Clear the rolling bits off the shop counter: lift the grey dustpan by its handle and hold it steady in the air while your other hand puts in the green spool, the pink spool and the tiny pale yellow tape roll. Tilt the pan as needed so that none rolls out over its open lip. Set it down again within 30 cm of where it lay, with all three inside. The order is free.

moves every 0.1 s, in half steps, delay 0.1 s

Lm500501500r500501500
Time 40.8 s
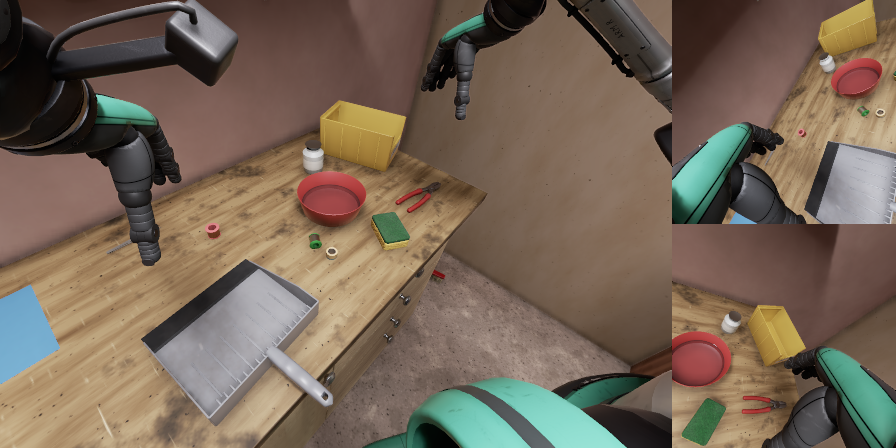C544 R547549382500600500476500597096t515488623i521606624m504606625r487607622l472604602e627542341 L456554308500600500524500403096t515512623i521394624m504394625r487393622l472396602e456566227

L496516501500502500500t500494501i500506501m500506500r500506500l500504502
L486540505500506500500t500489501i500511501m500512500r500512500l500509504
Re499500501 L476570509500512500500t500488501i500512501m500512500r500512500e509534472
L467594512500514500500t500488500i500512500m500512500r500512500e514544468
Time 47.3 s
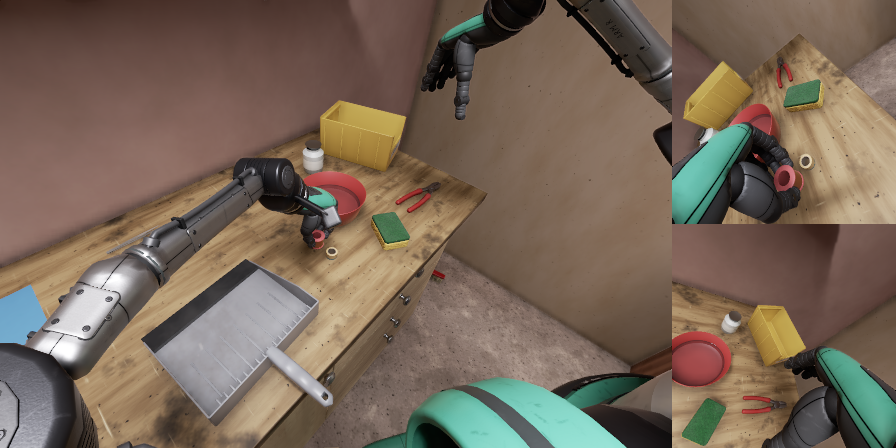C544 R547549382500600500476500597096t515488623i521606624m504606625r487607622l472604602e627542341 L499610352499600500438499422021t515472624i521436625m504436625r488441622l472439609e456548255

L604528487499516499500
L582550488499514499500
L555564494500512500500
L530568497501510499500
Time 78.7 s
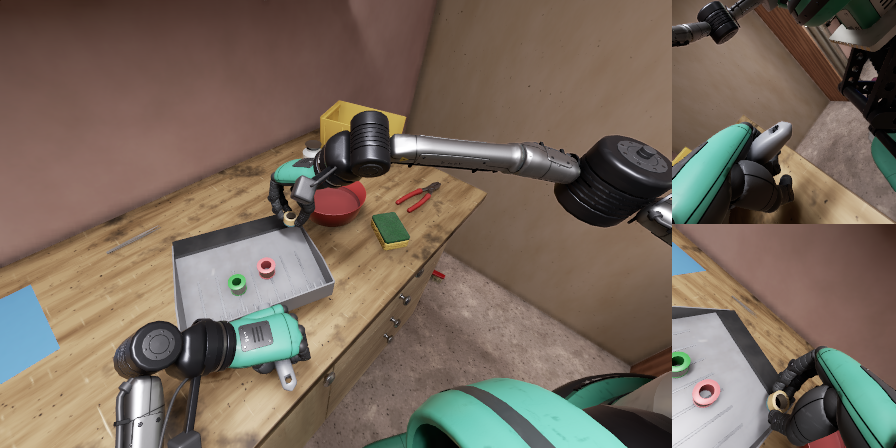C544 R481594348490599504419489558017t515530624i524562625m506562625r490542556l478542551e592555331 L490623298527595517411531468000t514457619i521458564m505460564r491468564l482470561e477606209

R489554491
R497544497e497532503
R500532500500500500500
R500520500
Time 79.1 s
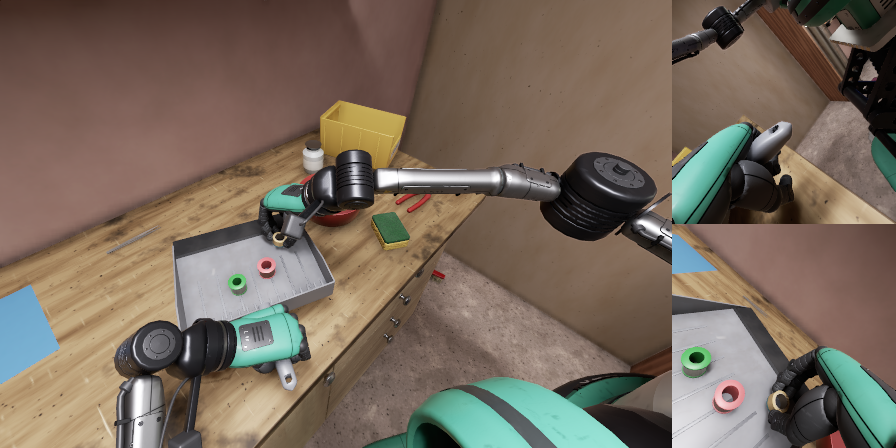C544 R477604346487599505418486556017t515530624i524562625m506562625r490542556l478542551e590561330 L490623298527595517411531468000t514457619i521458564m505460564r491468564l482470561e477607210

L500496500
R501502499
Li499500500m500499500
hold
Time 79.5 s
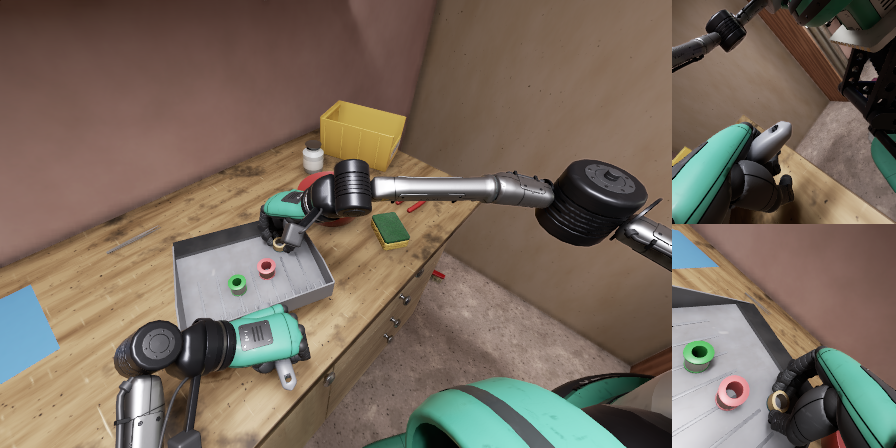C544 R477607346487599505418487556017t515530624i524562625m506562625r490542556l478542551e590563331 L490623298527595517411531468000t514457619i521458564m505460564r491468564l482470561e477607210

Rt501512497i498493498m500494498 Li498499499m500498500
Rt500504499i499498499m500498499 Li499499498m500498499
R501496499t500499500i500501500m500501500 Li499498497m500498497
Rt500499500i501501500 Li501498497m501499496
R500494500t500499500i500502500m500502500
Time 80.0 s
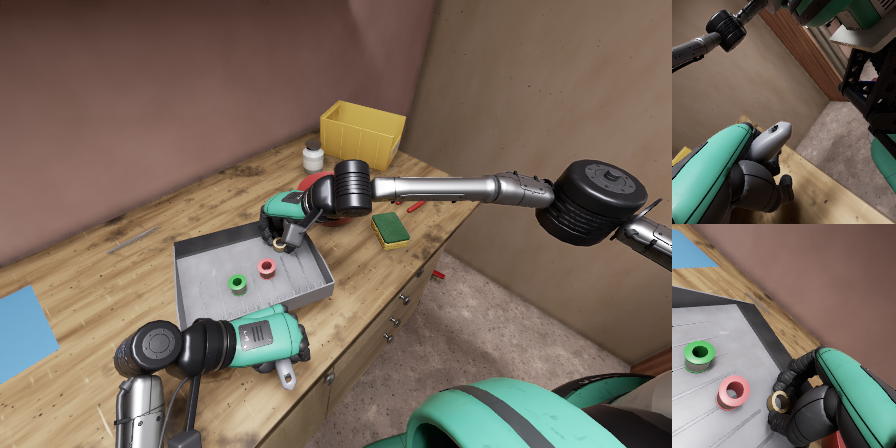C544 R477607346487599505418487556020t515528624i524563625m506563625r490542556l478542551e590563331 L490623298527595517411531468000t514457619i519458564m505459565r491468564l482470561e477607210

R500482500t500498500i500502500m500502500
R503462500t500495500i500506500m500507500r500499502l500499501 Li501500500m499501500
R510436499500498500500t500490500i500511500m500512500r500497503l500500503 Lm499501499
R524420499499498499500t500490500i499512500m500512500r500499506l500499504e521454508 Li501501499
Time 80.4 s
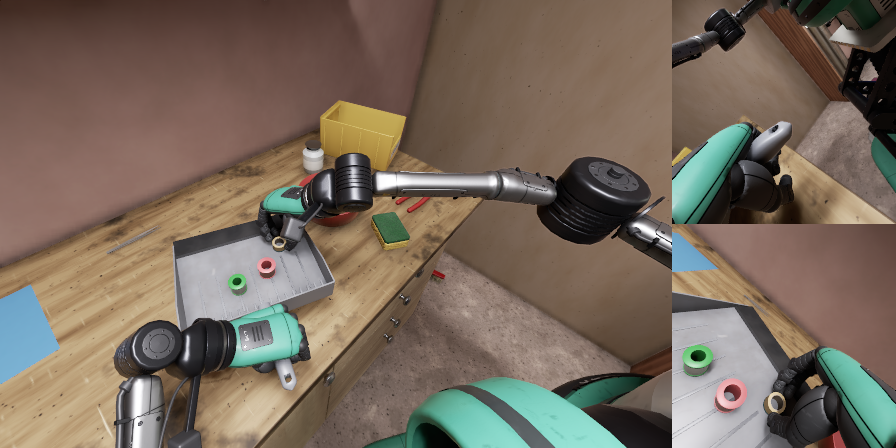C544 R477604346487599505418487556026t515525624i524566625m506566625r490542556l478542551e590561330 L490622298527595517411531468000t514457619i521458564m506460564r491468564l482470561e477607210

R552428497499494496500r500499504l501498506e546448522 Li501500498m499500498
R581450495499490493500r500500503e573456536 Li500500497m500499497
R601476496496488490500r500500502l500500502 Li499499497m500498497
R608490494496488490500r500500502l500500502
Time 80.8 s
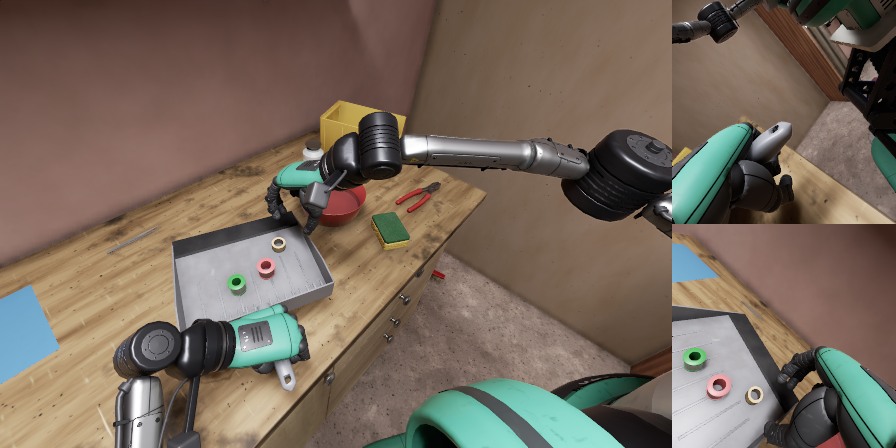C544 R487591345490599505416489553047t515516624i524578625m506578625r490540562l479540557e598552335 L490623298527595517411531468000t514457619i521459564m505460565r491468564l482470561e477607210

R608500494496488490500r500500502
R603502493496490490500r500500502l501499502 Li500499500m501500500
R594500494496490490500r500500502 Lm501500499
R582502494497490491500 Li501498500m502500499
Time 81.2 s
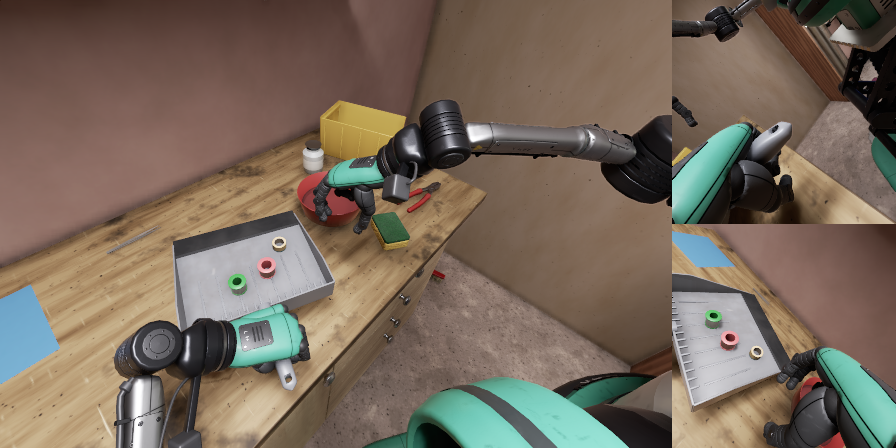C544 R508589344495600502411495546048t515515624i524578625m506578625r490540564l478540559e617551342 L490623298527595517411531468000t514457619i520458564m505460565r491468564l482470561e477606210

R564502495497492494500 Li501498499m501500498
R547502497497496494500 Li501498498m500500497
R526500498 Li500499497
hold
